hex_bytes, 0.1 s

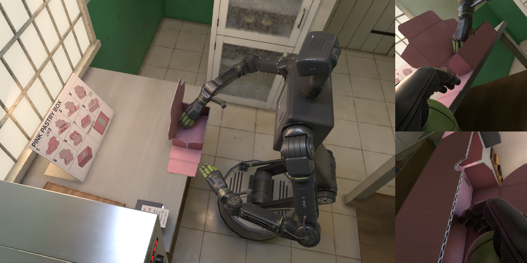R 6 1267 931, -45 88 14, -37 -4 -93, 70, tips 14 4 124, 21 89 125, 4 89 125, -13 89 122, -28 94 107. L 119 1279 612, -33 82 46, 32 56 -76, 96, tips 15 12 123, 21 -105 124, 4 -107 125, -13 -107 122, -28 -105 102. Base. Camera 2075, 4 83 56, 100 -4 0

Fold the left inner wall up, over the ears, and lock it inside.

8008008008008008004FE80080080080080080080080080080080080080D7B180C82285B83989D77C76A000800800800800800800800800800800800800800800800800800800
